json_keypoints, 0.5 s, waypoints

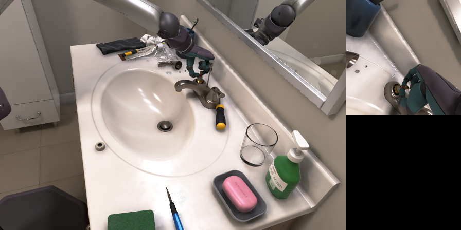R 602 -462 885, -7 -25 -97, 81 -58 9, 1, tips 18 35 108, 19 55 109, 7 45 63, -10 43 56, -21 41 51. Camera -144 -673 1390, 68 28 -67, 43 -90 6
{"arm": {"points": [610.7, -432.0, 1000.8, 593.7, -455.7, 883.9, 610.4, -467.6, 885.7], "thumb": [17.9, 34.5, 107.8], "index": [18.8, 55.4, 108.9], "middle": [6.7, 44.9, 62.8], "ring": [-10.0, 42.7, 56.1], "little": [-21.4, 41.4, 51.2]}}

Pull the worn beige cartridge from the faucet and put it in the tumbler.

{"arm": {"points": [614.8, -434.0, 1000.9, 594.0, -455.6, 884.3, 610.2, -467.3, 885.3], "thumb": [21.2, 58.5, 90.6], "index": [24.6, 31.9, 86.9], "middle": [6.6, 44.9, 63.6], "ring": [-10.3, 43.0, 56.5], "little": [-21.0, 41.4, 51.2]}}
